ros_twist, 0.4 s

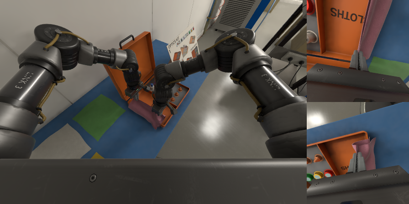R 434 -42 84, -1 1 -100, -81 58 1, 2. L 541 108 82, -1 0 -100, -81 59 1, 3. Base. Head 0 57. Camera 120 0 693, 54 0 -84, 0 -100 0

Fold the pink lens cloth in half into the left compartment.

right_twist: {linear: {x: 0.046, y: -0.033, z: -0.035}, angular: {x: 0.01, y: 0.03, z: 0.00}}
right_gripper: {position: 0.001}
left_twist: {linear: {x: 0.045, y: -0.033, z: -0.034}, angular: {x: 0.02, y: 0.01, z: 0.00}}
left_gripper: {position: 0.001}
cmd_vel: {linear: {x: 0.000, y: 0.000}, angular: {z: 0.000}}
head: {pan: 0.00, tilt: 0.00}
